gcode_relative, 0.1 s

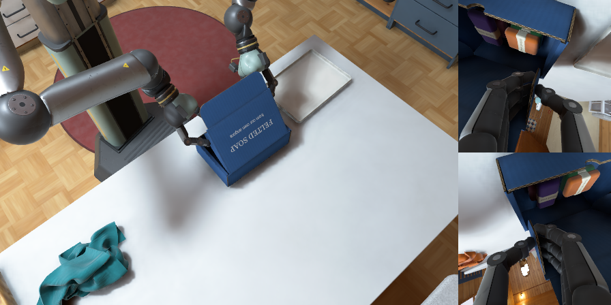R 551 -101 950, 74 2 -67, 23 93 28, 0, tips 0 -7 142, 23 7 145, 0 9 145, -23 11 146. L 602 96 948, 66 -33 -67, 20 94 -27, 0, tips 0 8 142, 23 -8 145, 0 -8 146, -23 -9 145. Base. Camera 941 -458 1841, -32 36 -88, 79 61 -4

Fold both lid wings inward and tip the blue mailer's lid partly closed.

T2 G91 G1 X0.0 Y1.0 Z-0.2 A0.0 B0.0 C0.0 S0.2
T2 M100 (thumb) 0.0 2.1 1.1
T2 M100 (middle) 0.0 -3.0 2.0
T2 M100 (ring) 0.0 -2.1 1.1
